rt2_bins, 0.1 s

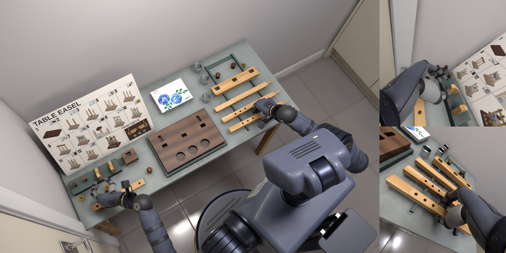R 355 -323 36, 0 -1 -100, 98 -21 0, 17, tips 16 31 125, 23 63 125, 7 62 126, -10 40 58, -21 39 53. L 557 375 85, 83 -18 -53, -21 -98 0, 26, tips 15 -27 124, 24 -67 125, 6 -67 125, -10 -40 66, -21 -39 60. Base. Camera 105 339 1405, 28 -27 -92, -67 -74 1

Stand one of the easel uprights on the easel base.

0 136 132 137 123 124 132 250 128 128 128 128 128 128 128 128 128 128 128 128 128 128 128 128 128 128 128 128 128 187 128 128 128 128 128 128 128 128 128 128 128 128 128 128 128 128 128 128
